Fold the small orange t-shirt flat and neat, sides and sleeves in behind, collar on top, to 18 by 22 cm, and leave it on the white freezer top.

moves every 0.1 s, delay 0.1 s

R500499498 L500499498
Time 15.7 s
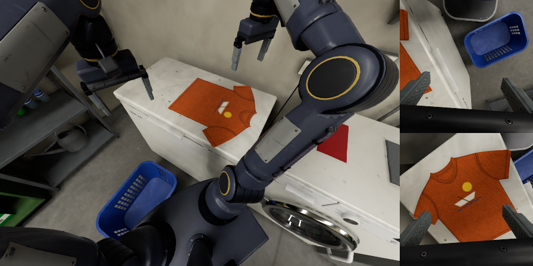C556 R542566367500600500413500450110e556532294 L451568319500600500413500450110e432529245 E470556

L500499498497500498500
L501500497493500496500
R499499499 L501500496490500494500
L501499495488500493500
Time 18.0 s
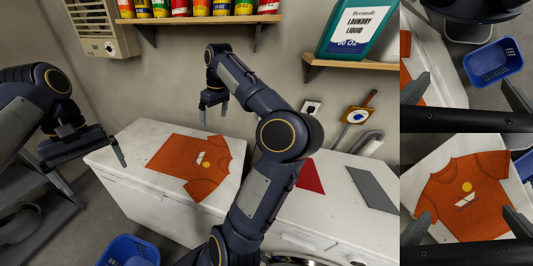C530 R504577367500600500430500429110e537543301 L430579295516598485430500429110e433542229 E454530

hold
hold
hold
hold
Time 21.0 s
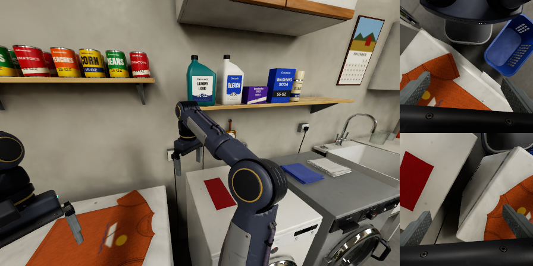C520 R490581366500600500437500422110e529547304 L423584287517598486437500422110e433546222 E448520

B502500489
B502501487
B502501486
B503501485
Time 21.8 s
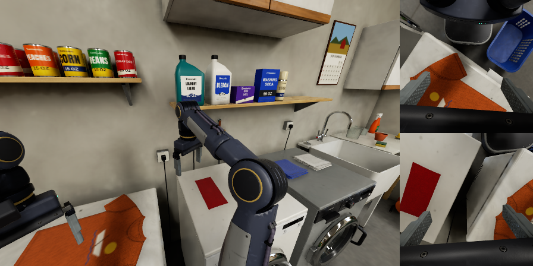C520 R490581366500600500437500422110e529547304 L423584287517598486437500422110e433546222 E448520

B503501482
B503501482
B503501482
B503501483
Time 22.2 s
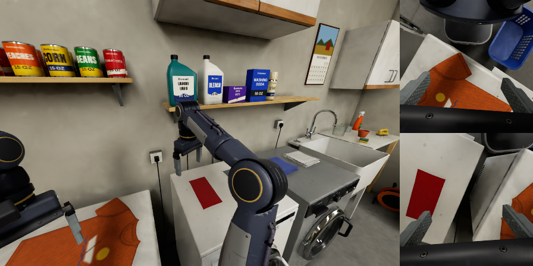C520 R490581366500600500437500422110e529547303 L423584287517598486437500422110e433546222 E448520

B503501483
B503501483
B503501484
B503501486
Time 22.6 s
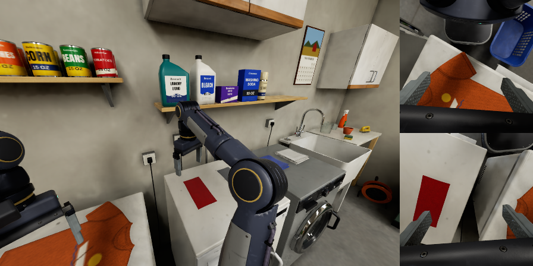C520 R490581366500600500437500422110e529547303 L423584287517598486437500422110e433546222 E448520

B502501486
B502501488
B502501489
B502501490
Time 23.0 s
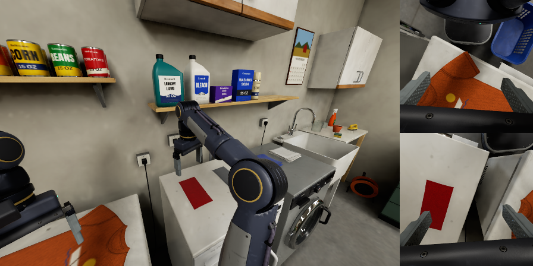C520 R490581366500600500437500422110e529547304 L423584287517598486437500422110e433546222 E448520

B501500492
B501500493
B501500495
B501500497
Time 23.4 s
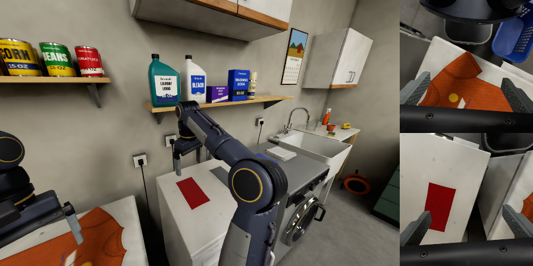C520 R490581366500600500437500422110e529547303 L423584287517598486437500422110e433546222 E448520

hold
hold
B500501499
hold
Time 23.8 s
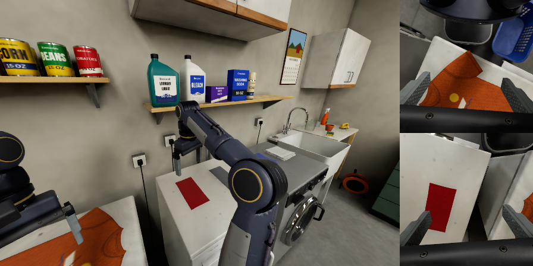C520 R490581366500600500437500422110e529547303 L423584287517598486437500422110e433546222 E448520

B500500498
B501500497
B501500496
B501500496
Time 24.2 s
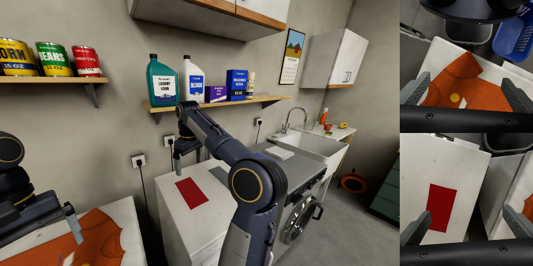C520 R490581366500600500437500422110e529547303 L423584287517598486437500422110e433546222 E448520

B500500496
B500500496
B501500495
B501501494
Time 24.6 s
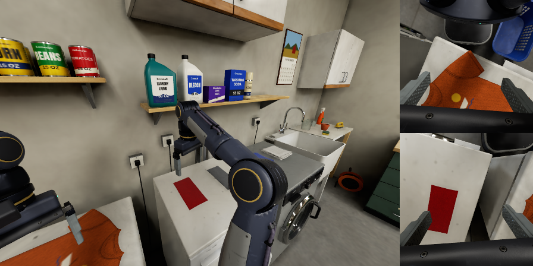C520 R490581366500600500437500422110e529547304 L423584287517598486437500422110e433546222 E448520

B501501493
B501501493
L501499498 B502500493
B502500493
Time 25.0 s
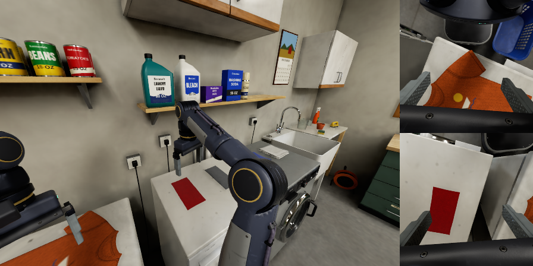C520 R490581366500600500437500422110e529547304 L423584287517598486437500422110e433546222 E448520

B501500492
B501501492
B502500491
B500500501
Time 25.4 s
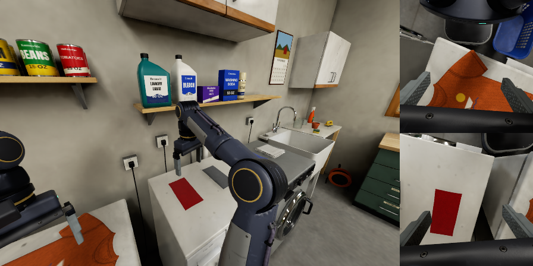C520 R490581366500600500437500422110e529547304 L423584287517598486437500422110e433546222 E448520

B498498514
B497498522
hold
hold
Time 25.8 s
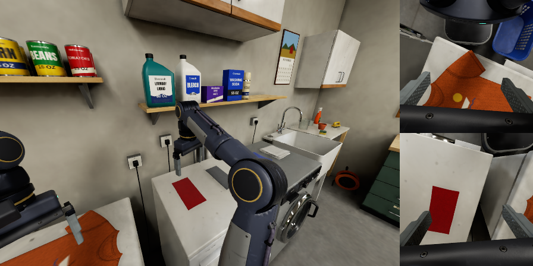C520 R490581366500600500437500422110e529547304 L423584287517598486437500422110e433546222 E448520

hold
hold
hold
hold
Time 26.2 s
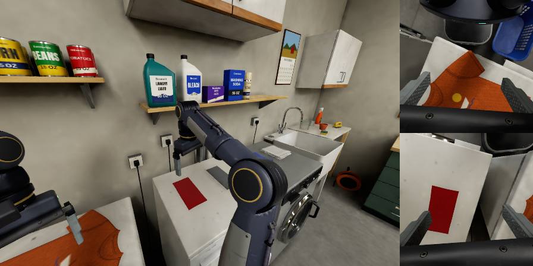C520 R490581366500600500437500422110e529547304 L423584287517598486437500422110e433546222 E448520

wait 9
B500500501
B499500505
B498499508
B498499509
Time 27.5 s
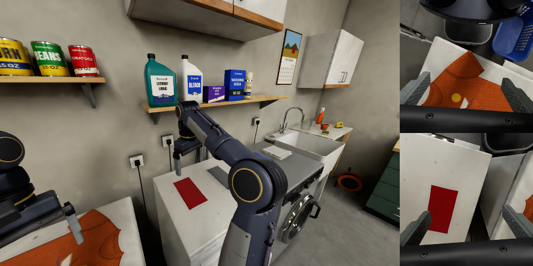C520 R490581366500600500437500422110e529547304 L423584287517598486437500422110e433546222 E448520

B500500500
E508504
E530512
E561524
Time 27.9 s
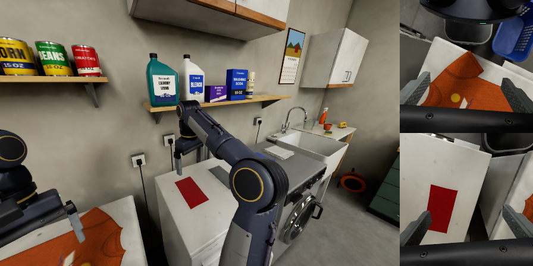C521 R495581367500600500435500424110e532547302 L425583290517598486435500424110e433546224 E450521

E595538
E623549
E642557
E651560
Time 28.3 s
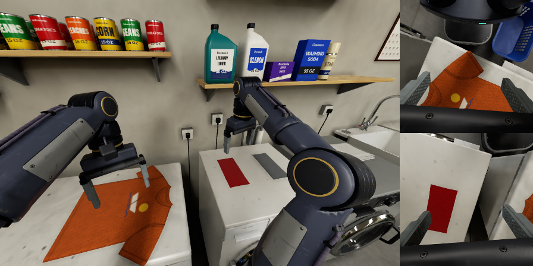C532 R559576354500600500408500462110e564542280 L463578317509598480408500461110e440541255 E477531

E649560
E636554
E611544
E579531
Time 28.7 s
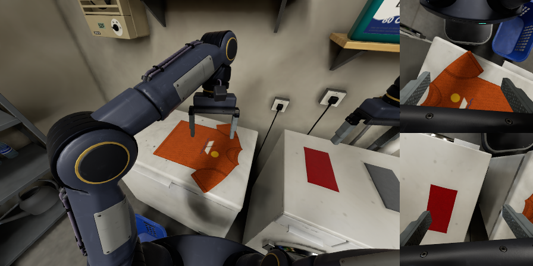C545 R622570301500600500402500520110e584536237 L521572324496598478402500520110e468535285 E511545

hold
hold
hold
hold
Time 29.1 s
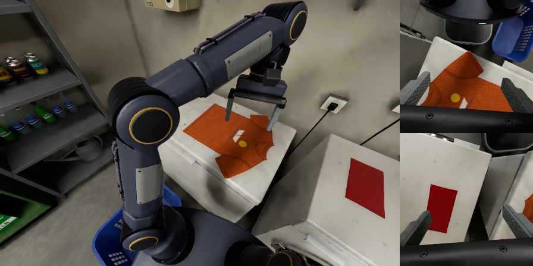C549 R632569282500600500406500535110e585535225 L536571320492598479406500535110e477534290 E520549

hold
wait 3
B500500497
B500500494
B501500491
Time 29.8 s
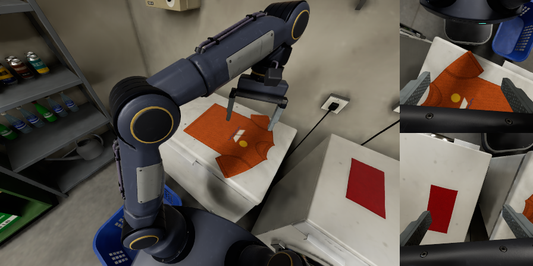C549 R632569282500600500406500535110e585535225 L536571320492598479406500535110e477534290 E520549

B501501488
B501501485
B500501484
B501501484
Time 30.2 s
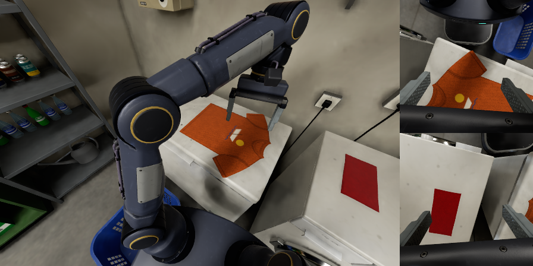C549 R632569282500600500406500535110e585535225 L536571320492598479406500535110e477534290 E520549

B501501485
B501500486
B500500488
B500500490
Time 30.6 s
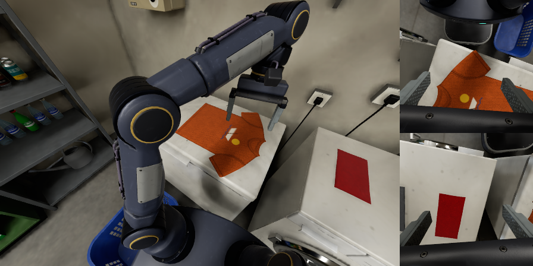C549 R632569282500600500406500535110e585535225 L536571320492598479406500535110e477534290 E520549

B500500494
hold
B500500499
hold
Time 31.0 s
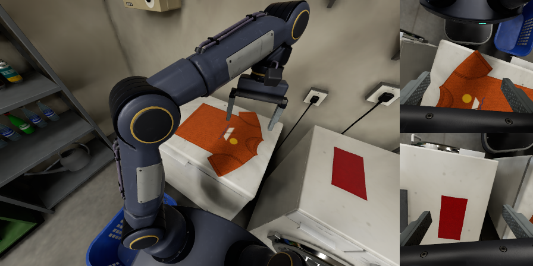C549 R632569282500600500406500535110e585535225 L536571320492598479406500535110e477534290 E520549

B500501498
hold
B500500497
B501500497
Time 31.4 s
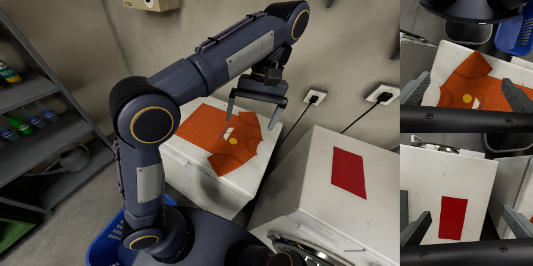C549 R632569282500600500406500535110e585535225 L536571320492598479406500535110e477534290 E520549

B501500496
B500500496
B500500495
B500500494
